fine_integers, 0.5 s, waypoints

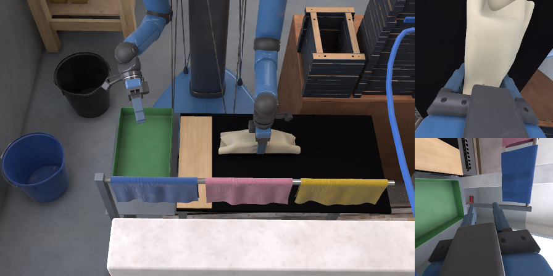R 473 -222 234, 88 23 -42, 41 11 91, 40. L 445 185 53, 0 1 -100, -100 -3 0, 74. Base. Camera 1361 -18 1542, -53 1 -85, 0 100 1
47295,-22222,23374,13467,17500,11098,3992,44452,18498,5302,-22457,21862,87,7385,0,0,0

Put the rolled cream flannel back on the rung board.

47307,-22217,23396,13469,17502,11097,3992,45215,17057,7115,-24940,18984,107,6786,16,2,-1
